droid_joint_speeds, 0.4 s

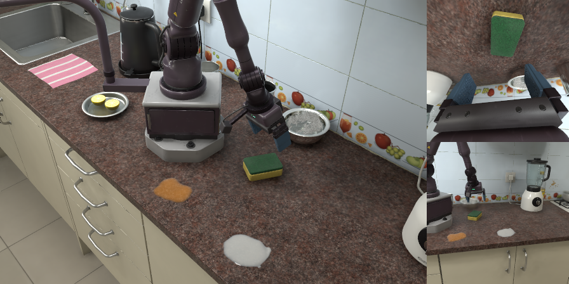R joints -18 24 31 144 40 6 -117, 149 235 131, -7 32 -94, -84 -54 -12, 94. Camera 1031 114 815, -78 -2 -63, -3 100 0

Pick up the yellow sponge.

[0.43, 0.51, 0.34, 0.03, 0.15, -0.41, 0.12, 0.00]
